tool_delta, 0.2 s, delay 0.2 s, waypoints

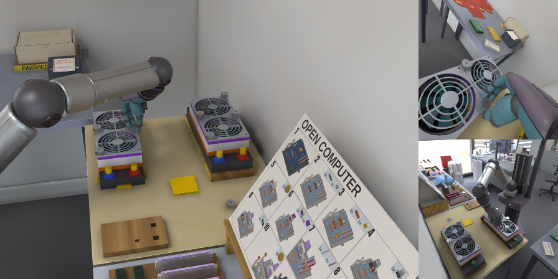R -201 751 1231, 0 100 -1, -63 1 78, 16, tips 14 31 124, 24 62 125, 6 61 124, -10 40 61, -21 40 55. Base. Camera 848, 1 54 84, 100 -2 0

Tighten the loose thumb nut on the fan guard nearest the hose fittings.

R500501499499501613485t504519494i498491497m500494497r500500497l500501497 B500500500
